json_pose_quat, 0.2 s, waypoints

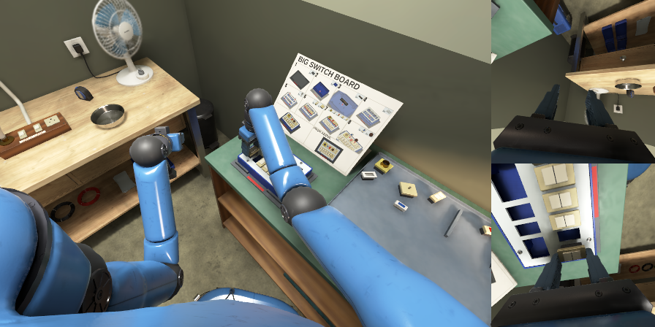R 627 108 81, 6 8 -99, -81 58 0, 47. L 542 359 167, 75 23 -62, -30 95 0, 50. Base. Camera 102 16 702, 58 13 -80, 21 -98 0
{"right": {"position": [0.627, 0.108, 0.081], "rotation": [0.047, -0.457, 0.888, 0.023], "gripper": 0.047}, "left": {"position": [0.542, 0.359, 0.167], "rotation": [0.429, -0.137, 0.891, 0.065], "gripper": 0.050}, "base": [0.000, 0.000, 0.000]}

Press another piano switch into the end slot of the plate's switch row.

{"right": {"position": [0.628, 0.108, 0.070], "gripper": 0.037}}
